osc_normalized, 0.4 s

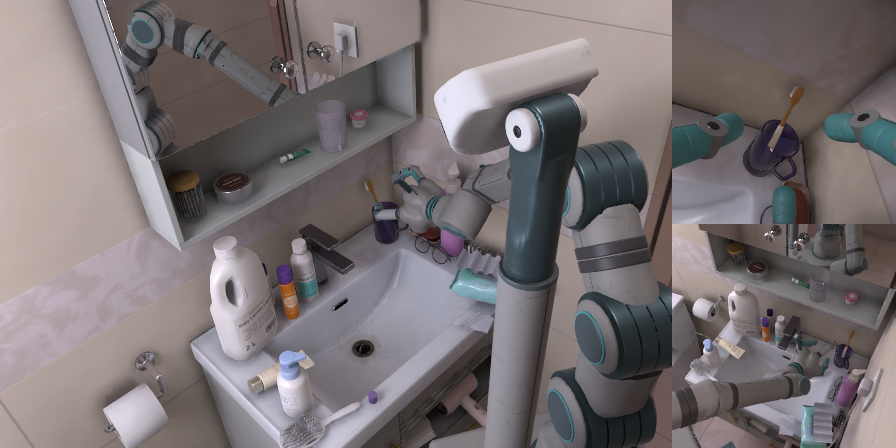R 710 98 218, 90 24 -37, 27 -96 4, 75, tips 0 -47 179, 41 24 179, -41 24 179. Camera -426 409 1025, 80 -11 -59, -21 -97 -10

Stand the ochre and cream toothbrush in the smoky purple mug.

[-0.046, 0.005, 0.021, -0.005, 0.009, -0.001, 0.19, 0.000, 0.000, 0.000, 0.000, 0.000, 0.000, 0.000, 0.000, 0.000]
